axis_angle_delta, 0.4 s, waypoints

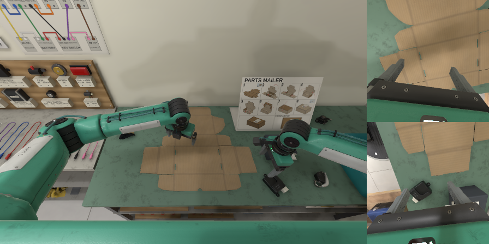R 415 -346 131, 0 1 -100, 100 2 0, 89. L 532 9 141, 13 -2 -99, -38 -92 -3, 107. Base. Head 0 50. Camera 132 -2 738, 64 0 -77, 0 -100 0

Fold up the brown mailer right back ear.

right position: 0.6 0.9 0.1; rotation: 0.03 -0.05 -1.00 3.9
left position: 0.0 0.0 0.0
base: 0.0 0.0 0.0
